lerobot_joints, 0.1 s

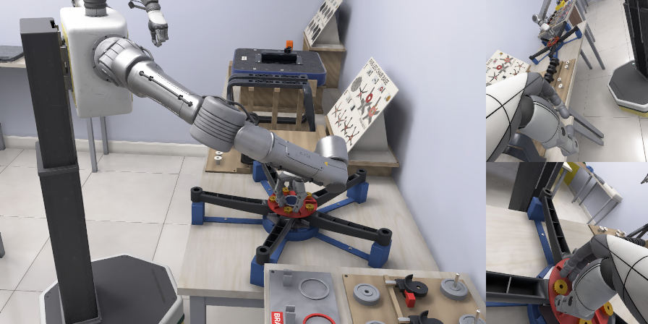R joints 38 79 -64 69 -51 82 54, 481 -498 882, 0 0 -100, -35 94 1, 31, tips 15 28 133, 25 73 135, 7 77 136, -11 44 67. L joints 79 119 -90 103 145 -77 -90, 365 578 1093, 0 0 -100, -17 99 0, 4, tips 17 -36 122, 19 -66 124, 7 -47 80, -11 -43 71. Torso joints 763. Base. Camera -117 -1516 1620, 36 81 -46, 92 -38 4
{"right_j1.pos": 38.3, "right_j2.pos": 79.3, "right_j3.pos": -64.3, "right_j4.pos": 68.7, "right_j5.pos": -50.8, "right_j6.pos": 81.7, "right_j7.pos": 54.1, "right_grip.pos": 30, "right_thumb_x.pos": 14.9, "right_thumb_y.pos": 27.8, "right_thumb_z.pos": 133.5, "right_index_x.pos": 24.9, "right_index_y.pos": 73.5, "right_index_z.pos": 135.1, "right_middle_x.pos": 6.9, "right_middle_y.pos": 77.2, "right_middle_z.pos": 135.7, "right_ring_x.pos": -10.7, "right_ring_y.pos": 44.4, "right_ring_z.pos": 67.1, "left_j1.pos": 79.5, "left_j2.pos": 119.1, "left_j3.pos": -90.2, "left_j4.pos": 103.3, "left_j5.pos": 145.0, "left_j6.pos": -76.7, "left_j7.pos": -90.3, "left_grip.pos": 4, "left_thumb_x.pos": 17.3, "left_thumb_y.pos": -36.1, "left_thumb_z.pos": 122.3, "left_index_x.pos": 18.6, "left_index_y.pos": -65.7, "left_index_z.pos": 123.7, "left_middle_x.pos": 7.2, "left_middle_y.pos": -46.9, "left_middle_z.pos": 80.0, "left_ring_x.pos": -10.8, "left_ring_y.pos": -43.1, "left_ring_z.pos": 71.3, "t1.pos": 762.6, "forward.pos": 0.0, "left.pos": 0.0, "turn_left.pos": 0.0}

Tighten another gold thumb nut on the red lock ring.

{"right_j1.pos": 44.4, "right_j2.pos": 75.6, "right_j3.pos": -66.1, "right_j4.pos": 65.4, "right_j5.pos": -56.7, "right_j6.pos": 89.9, "right_j7.pos": 47.7, "right_grip.pos": 30, "right_thumb_x.pos": 15.2, "right_thumb_y.pos": 27.6, "right_thumb_z.pos": 133.7, "right_index_x.pos": 24.9, "right_index_y.pos": 74.2, "right_index_z.pos": 135.2, "right_middle_x.pos": 6.9, "right_middle_y.pos": 75.9, "right_middle_z.pos": 136.2, "right_ring_x.pos": -10.7, "right_ring_y.pos": 43.4, "right_ring_z.pos": 71.3, "left_j1.pos": 79.5, "left_j2.pos": 119.0, "left_j3.pos": -90.2, "left_j4.pos": 103.1, "left_j5.pos": 145.0, "left_j6.pos": -76.7, "left_j7.pos": -90.3, "left_grip.pos": 4, "left_thumb_x.pos": 17.1, "left_thumb_y.pos": -36.0, "left_thumb_z.pos": 122.3, "left_index_x.pos": 18.3, "left_index_y.pos": -65.3, "left_index_z.pos": 123.6, "left_middle_x.pos": 7.1, "left_middle_y.pos": -47.0, "left_middle_z.pos": 80.3, "left_ring_x.pos": -10.8, "left_ring_y.pos": -43.3, "left_ring_z.pos": 71.0, "t1.pos": 762.5, "forward.pos": 0.0, "left.pos": 0.1, "turn_left.pos": 0.0}
